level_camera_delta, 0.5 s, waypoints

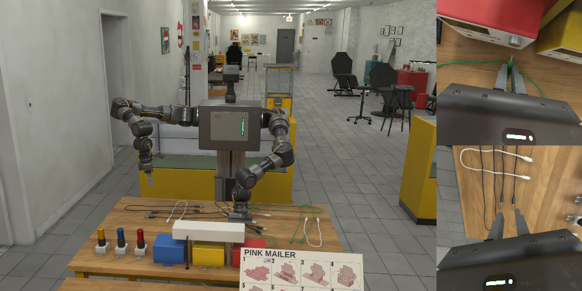R -349 739 1745, 13 99 3, 25 0 -97, 24. L 99 900 1456, -4 91 -42, -100 0 10, 11. Base. Camera 943, 0 30 96, 100 0 0

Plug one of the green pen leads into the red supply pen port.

R500500500 L499502493500500500489 B500500500
